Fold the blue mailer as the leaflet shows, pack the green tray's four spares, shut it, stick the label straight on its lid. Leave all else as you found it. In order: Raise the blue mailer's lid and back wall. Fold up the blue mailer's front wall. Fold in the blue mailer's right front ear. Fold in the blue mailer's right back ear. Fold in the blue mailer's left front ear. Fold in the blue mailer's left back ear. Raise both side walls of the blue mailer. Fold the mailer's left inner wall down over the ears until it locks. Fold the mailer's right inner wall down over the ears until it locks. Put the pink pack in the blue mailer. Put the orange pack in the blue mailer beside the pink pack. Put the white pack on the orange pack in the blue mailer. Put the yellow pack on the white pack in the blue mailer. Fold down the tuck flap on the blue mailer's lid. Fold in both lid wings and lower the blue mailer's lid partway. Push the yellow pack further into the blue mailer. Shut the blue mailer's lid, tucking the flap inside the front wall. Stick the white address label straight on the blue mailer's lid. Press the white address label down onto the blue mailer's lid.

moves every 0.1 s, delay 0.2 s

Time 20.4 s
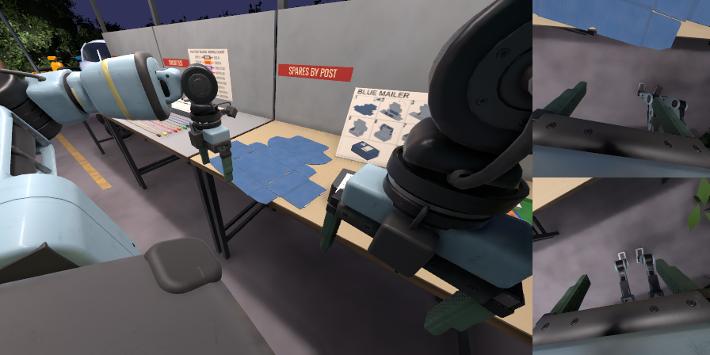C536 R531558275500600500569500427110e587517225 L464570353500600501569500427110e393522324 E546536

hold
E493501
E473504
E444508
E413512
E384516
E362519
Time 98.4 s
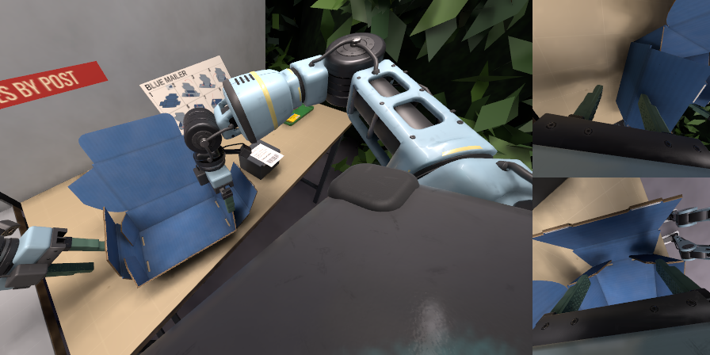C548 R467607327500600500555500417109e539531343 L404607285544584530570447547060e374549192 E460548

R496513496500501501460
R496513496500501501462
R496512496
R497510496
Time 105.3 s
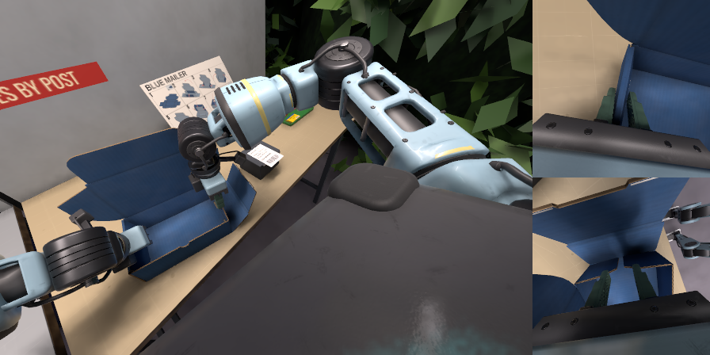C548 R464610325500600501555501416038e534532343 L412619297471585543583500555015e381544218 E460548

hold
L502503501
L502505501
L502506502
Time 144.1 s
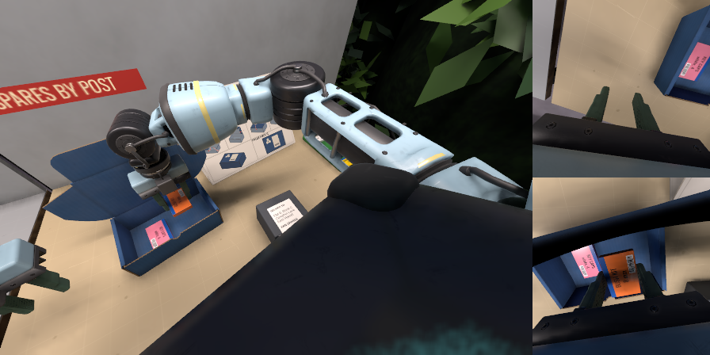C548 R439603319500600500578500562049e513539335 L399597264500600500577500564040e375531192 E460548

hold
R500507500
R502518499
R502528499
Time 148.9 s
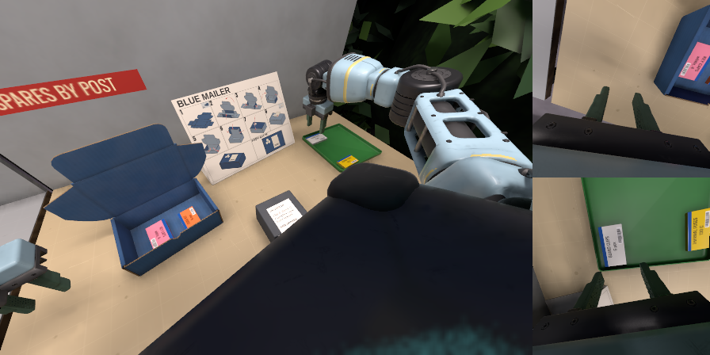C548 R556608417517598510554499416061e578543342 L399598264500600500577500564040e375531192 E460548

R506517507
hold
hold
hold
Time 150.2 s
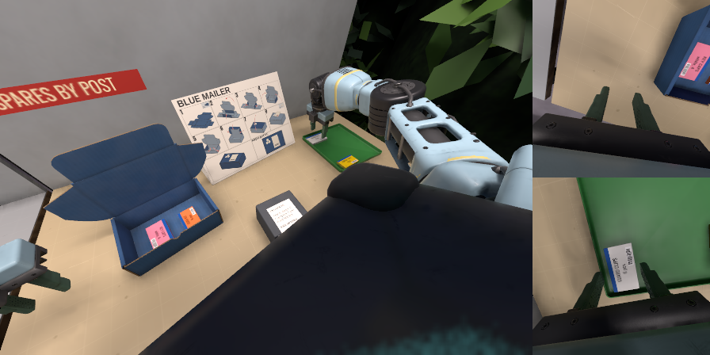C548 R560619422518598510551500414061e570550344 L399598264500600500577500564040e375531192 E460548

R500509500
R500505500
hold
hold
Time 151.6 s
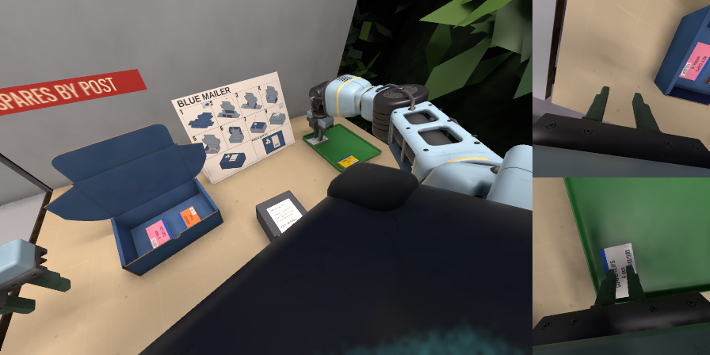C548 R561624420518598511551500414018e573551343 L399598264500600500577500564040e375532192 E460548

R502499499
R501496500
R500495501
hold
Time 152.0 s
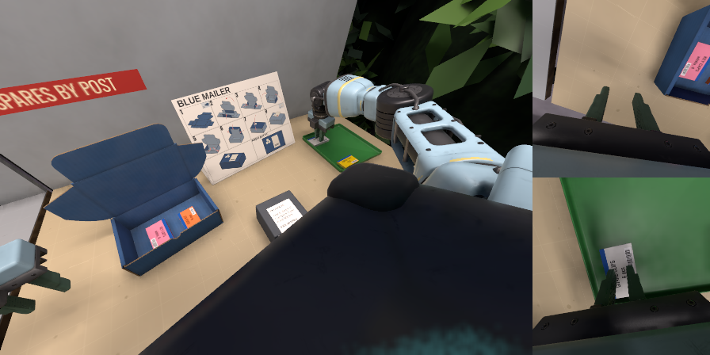C548 R562624419518598510551500414018e574551343 L399598264500600500577500564040e375531192 E460548

hold
hold
R500483500500500500540
R501468499500500500540
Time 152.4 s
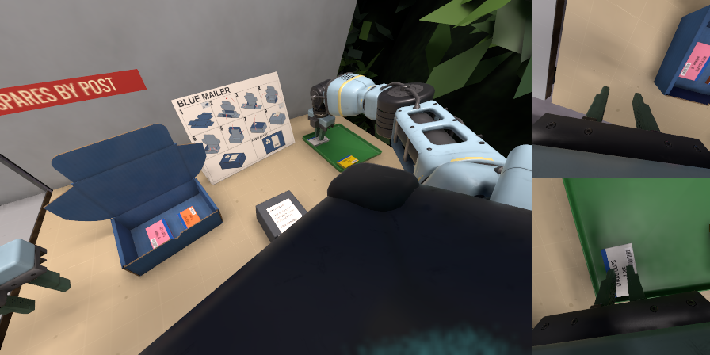C548 R562623420518598511551500414018e575550343 L399598264500600500577500564040e375531192 E460548

R501475499500500500538
R501492500500500500500
hold
hold
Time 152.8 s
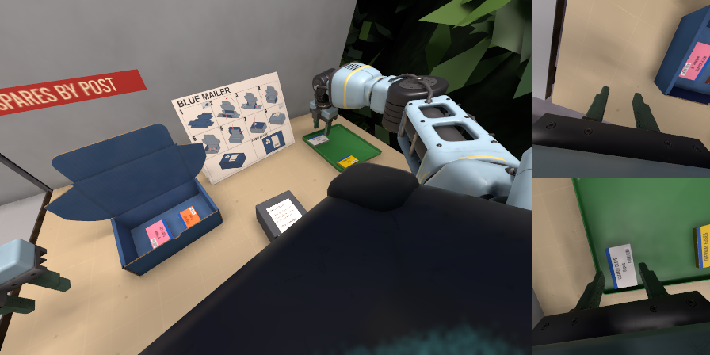C548 R562614419518598511551500414066e577547343 L399598264500600500577500564040e375531192 E460548

hold
hold
R500508500
R500517500
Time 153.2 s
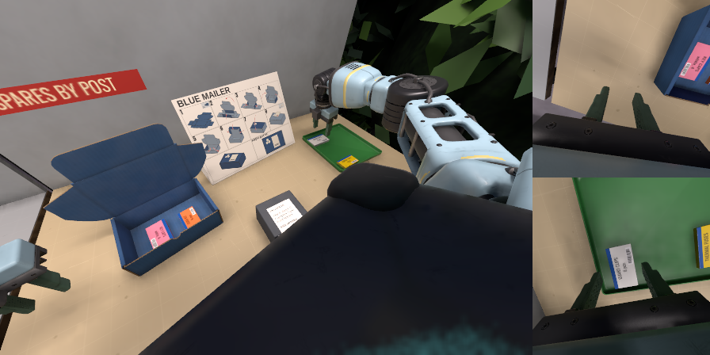C548 R562614420518598511551500414066e577547342 L399598264500600500577500564040e375531192 E460548

R500520500
R500518500
R500515500
R500513500
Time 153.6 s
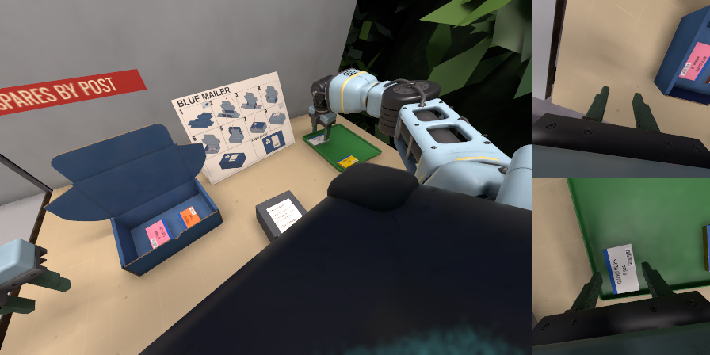C548 R562621419518598511551500414066e575550343 L399598264500600500577500564040e375531192 E460548

R500511500
R499509500
R499507500
R500505500
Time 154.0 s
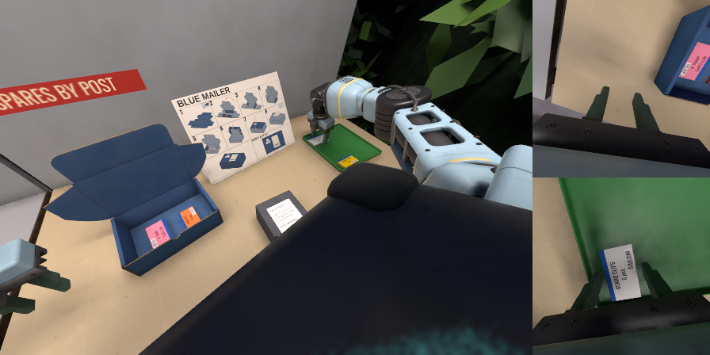C548 R562626420518598511551500414066e574552343 L399598264500600500577500564040e375531192 E460548

hold
hold
R500500500500500500479
R500499500
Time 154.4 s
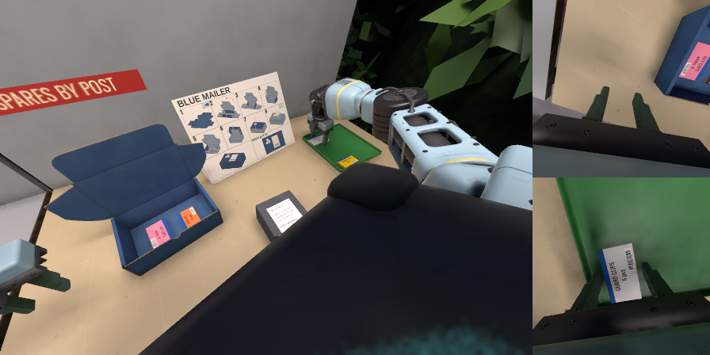C548 R562627420518598511551500414066e573553343 L399598264500600500577500564040e375531192 E460548

hold
R501498500
hold
R500499500500500500494
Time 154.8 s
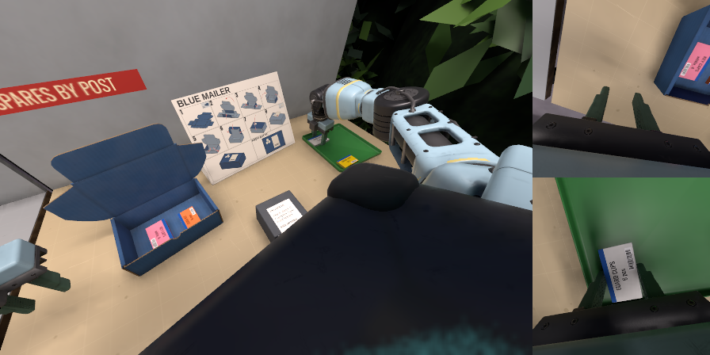C548 R562627419518598511551500414050e574553343 L399598264500600500577500564040e375531192 E460548

hold
hold
R500486500
R500470500
R498457498
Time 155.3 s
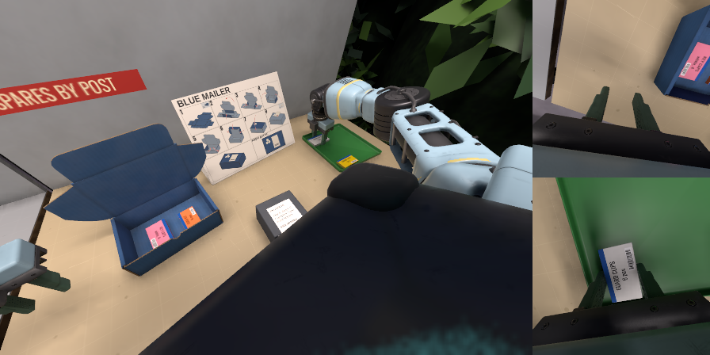C548 R562624419518598511551500414050e575551343 L399598264500600500577500564040e375531192 E460548

R494453494500499500500e512476498
R479464483498494501500
R465480471497489502500
R454491463496486502500
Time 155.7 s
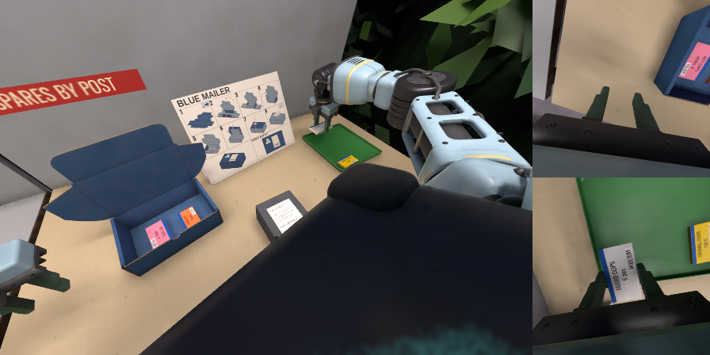C548 R559608417517598511552500415050e579544342 L399597264500600500577500564040e375531192 E460548

R450496459496486503500
R448498457496485503500
R449498458496485503500
R448499457496485503500e489495504
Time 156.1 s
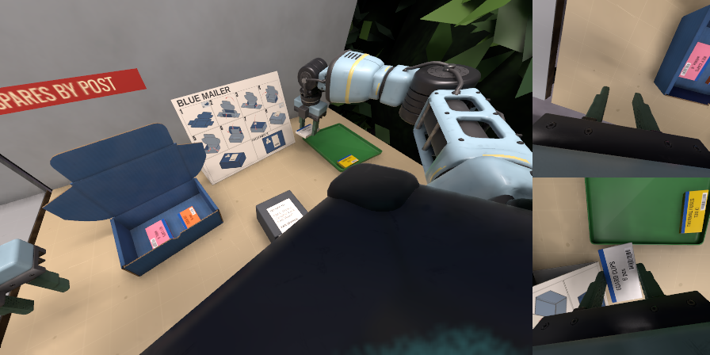C548 R537603399511599510570499429050e584540340 L399597264500600500577500564040e375531192 E460548

R448499457496485503500
R448498458496485503500
R449499458495485502500
R448498457496485502500
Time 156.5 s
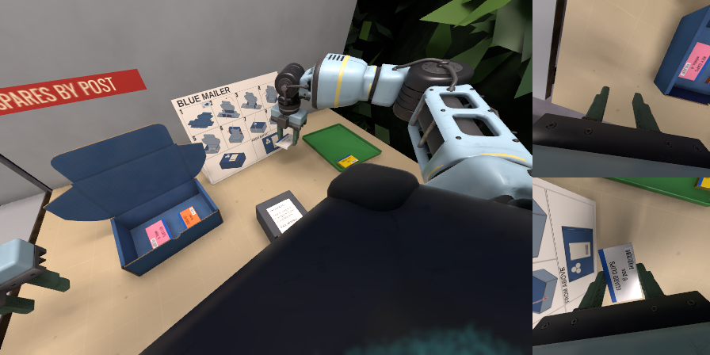C548 R517603384506600507583499444050e580539341 L399597264500600500577500564040e375531192 E460548

R449497458496485503500e472495506
R451497457496485503500e470494505
R452497455497483502500e468495504
R458496451498475501500e467497503
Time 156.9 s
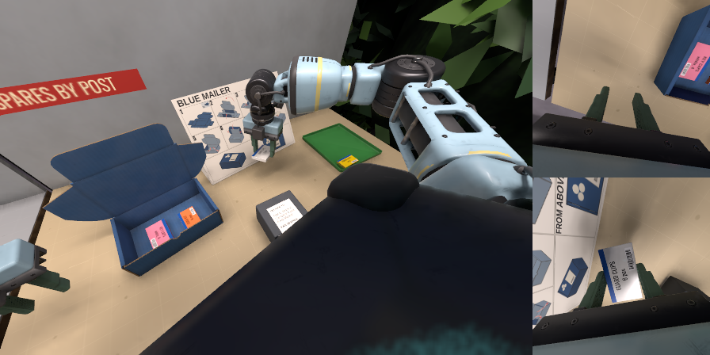C548 R495601366502600502593499464050e569538344 L399597264500600500577500564040e375531192 E460548

R463495448499467501500e468495501
R463495448499464501500
R460496450500466500500
R456501456500471500500
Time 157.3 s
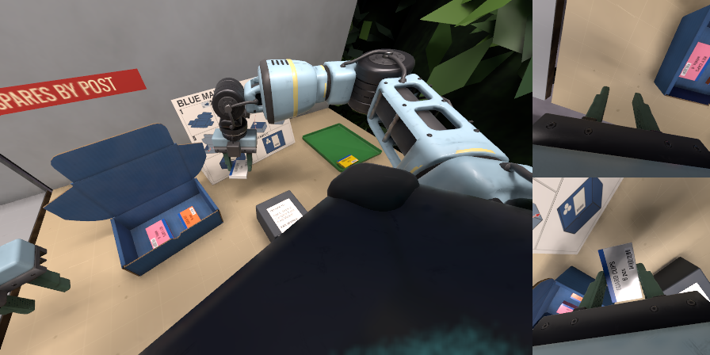C548 R477600345500600500600500505050e555537345 L399598264500600500577500564040e375532192 E460548

R450502462500475500500
R451503468499478500500e446500487
R453504471500481501500
R458506481500486501500
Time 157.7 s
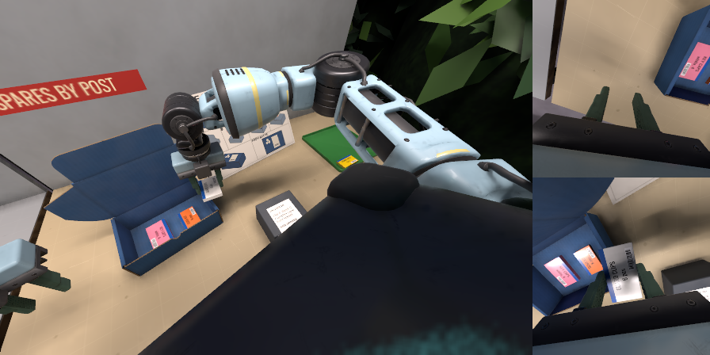C548 R457600327501600500589499546050e534537343 L399598264500600500577500564040e375531192 E460548

R464507489500490501500
R478506495
hold
R500500501
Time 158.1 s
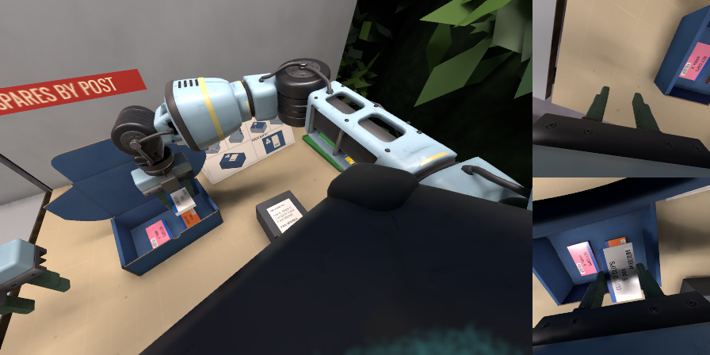C548 R440602319500600499578500562050e516538336 L399598264500600500577500564040e375531192 E460548

R501500501500500500500
hold
R500502500
R500514501
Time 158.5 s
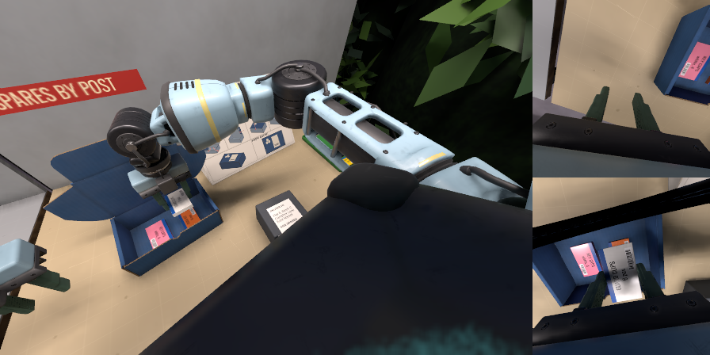C548 R439603319500600500578500562050e514539336 L399597264500600500577500564040e375531192 E460548

R501526501
R501534501
R500533501
R500525500
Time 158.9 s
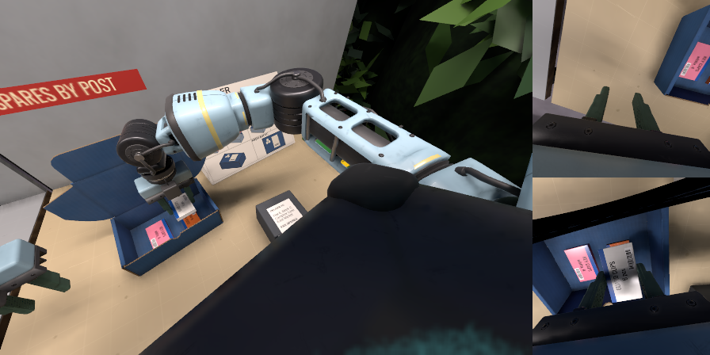C548 R440610319500600500578500562050e513542336 L399598264500600500577500564040e375531192 E460548

R500515500
R500511500
R500511500
R500510500
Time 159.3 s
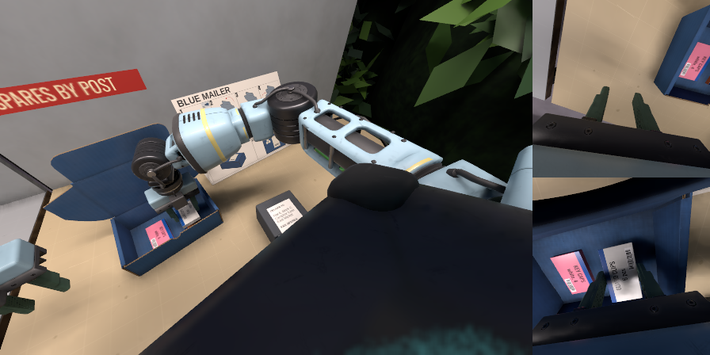C548 R440620320500600500578500562050e513548335 L399597264500600500577500564040e375531192 E460548

R500510500
R501509499
R501507499
hold
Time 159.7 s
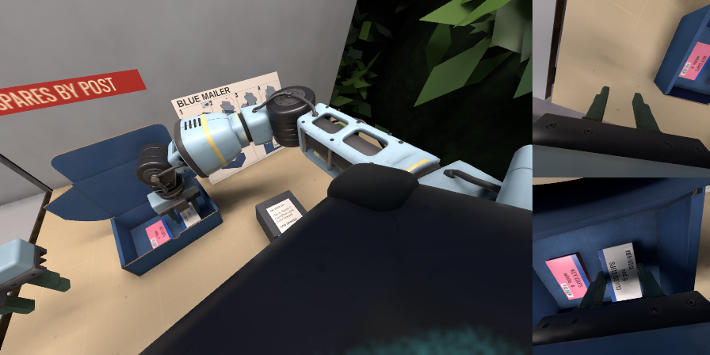C548 R439623320499600501579500562051e512550335 L399598264500600500577500564040e375531192 E460548

hold
R500501500499499499540
R500499500499499499540
R500499501500500500540
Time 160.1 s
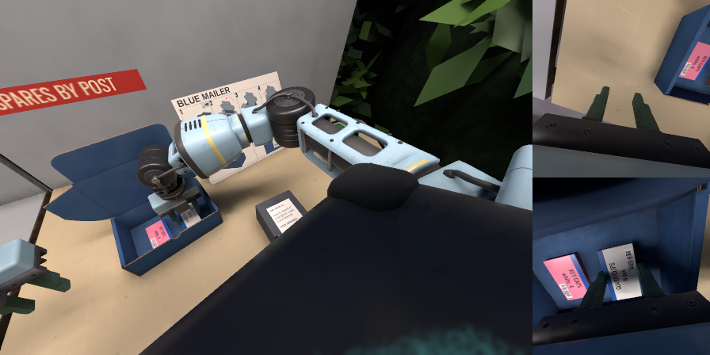C548 R440624320500600500578500562050e512550335 L399598264500600500577500564040e375531192 E460548

R500495500500500500528
R500481500
R501466501500501500500
R507457504500505500500e510473505
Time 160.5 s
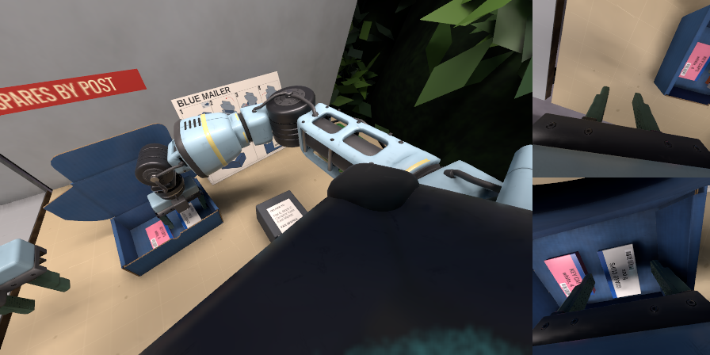C548 R440622319500600500578500563094e512550335 L399597264500600500577500564040e375531192 E460548

R515457507499510500500
R532468517499522500500
R548483526500532499500
R555490530500537499500
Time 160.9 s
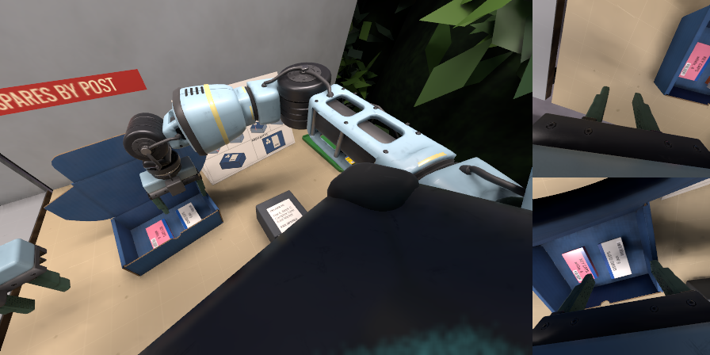C548 R444605322499600500585501553094e517540337 L399598264500600500577500564040e375531192 E460548

R555491529499539500500
R549494525499542500500e551494508
R541497522500545499500e543495504
R532499517500549499500e532497501
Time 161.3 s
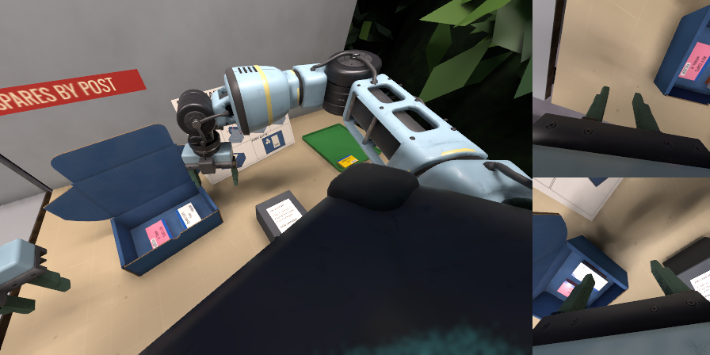C548 R470599335499600500600501492094e545535345 L399598264500600500577500564040e375531192 E460548

R526501513500551499500e526499500
R524503512500552500500e523499499
R525504512499551499500
R530502515499547499500
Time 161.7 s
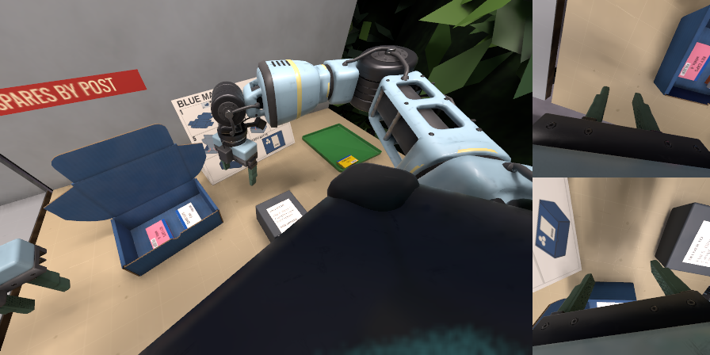C548 R481600341500600500574500433094e555535345 L399598264500600500577500564040e375531192 E460548

R538504517499541497500
R548504521499532495500
R555504524498525493500
R559505525498522493500
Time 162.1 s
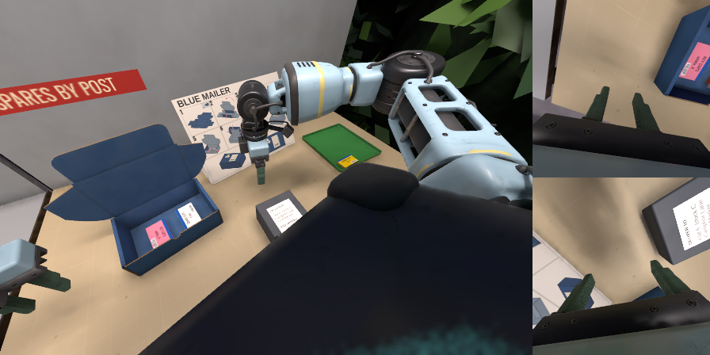C548 R499601349503600498512498401094e572537343 L399598264500600500577500564040e375531192 E460548

R559505525497521493500e538504487
R560504525497521493500e534502486
R558503524498521493500e530505486
R559504525498521493500
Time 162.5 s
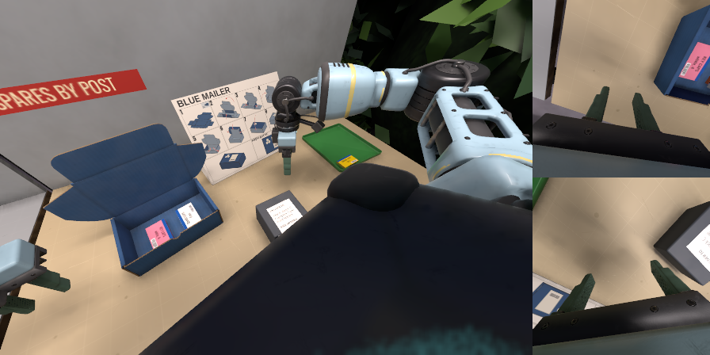C548 R521603358511599492483494402094e585539339 L399598264500600500577500564040e375531192 E460548

R559505525497521492500
R559504525497521492500
R559504524498521493500
R558504524498521493500
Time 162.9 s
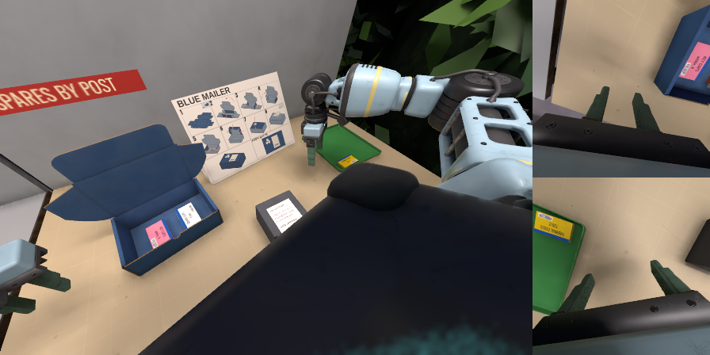C548 R547605368517597483452494413094e597542333 L399598264500600500577500564040e375532192 E460548

R557504524498521493500
R553504523498520493500
R545506520498517494500
R532514514499512495500
